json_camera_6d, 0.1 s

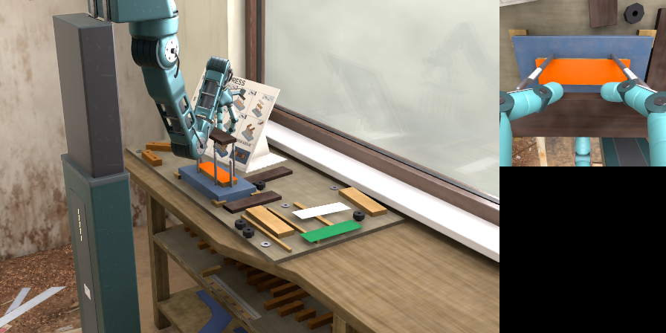R -101 -121 2227, 0 93 37, 4 37 -93, 60, tips 0 -32 151, 26 15 151, -45 26 152. Base. Camera 926, 0 -93 -37
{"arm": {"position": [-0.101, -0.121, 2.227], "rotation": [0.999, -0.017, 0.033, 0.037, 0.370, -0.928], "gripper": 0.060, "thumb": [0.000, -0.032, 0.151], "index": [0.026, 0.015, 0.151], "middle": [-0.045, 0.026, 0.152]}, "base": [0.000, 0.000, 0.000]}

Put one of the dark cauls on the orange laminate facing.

{"arm": {"position": [-0.101, -0.120, 2.228], "rotation": [0.999, -0.016, 0.034, 0.038, 0.369, -0.929], "gripper": 0.046, "thumb": [0.000, -0.028, 0.150], "index": [0.017, 0.010, 0.148], "middle": [-0.029, 0.016, 0.150]}, "base": [0.000, 0.000, 0.000]}
